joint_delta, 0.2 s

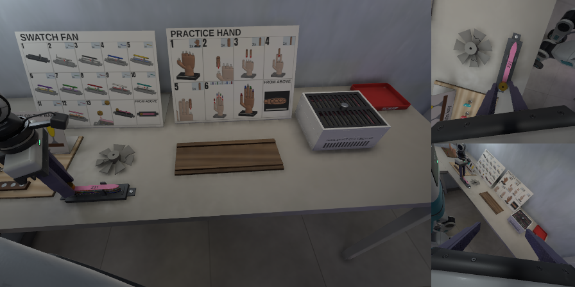R joints 78 120 -39 116 -34 80 -55, 300 -362 423, 54 55 -64, 83 -47 29, 128. L joints 63 101 -79 122 86 -73 157, 291 459 52, 0 0 -100, -71 -71 0, 32. Torso joints 350. Base. Head 17 49. Camera 145 23 517, 63 19 -75, 29 -96 0

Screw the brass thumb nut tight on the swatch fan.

L500500500500500500497487 B500500500
